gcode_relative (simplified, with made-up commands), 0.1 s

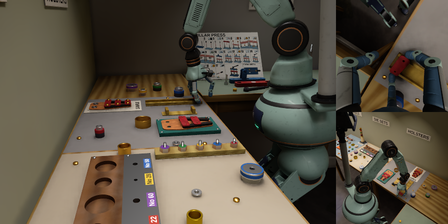R 284 -133 26, -24 -7 -97, 94 25 -25, 68, tips 0 -41 146, 36 21 146, -37 21 146. Base. Camera 271 1074 379, 13 -93 -33, -99 -13 0

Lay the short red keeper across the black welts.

G91 G1 X-0.1 Y1.0 Z6.0 A0.0 B0.0 C0.0 S65.8
M100 (index) 0.9 0.9 -0.1
